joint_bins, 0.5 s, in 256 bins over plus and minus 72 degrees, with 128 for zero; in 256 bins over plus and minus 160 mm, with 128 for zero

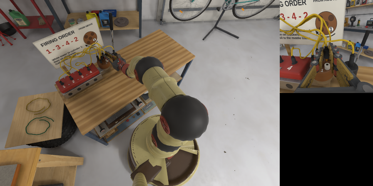R joints 17 1 96 50 147 56 17, 766 -100 215, 98 16 -10, 16 -99 1, 15. Torso joints 262. Base. Camera 30 150 955, 37 -30 -88, -62 -79 0

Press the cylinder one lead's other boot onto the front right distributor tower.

127 131 127 125 130 127 127 1 128 128 128 128
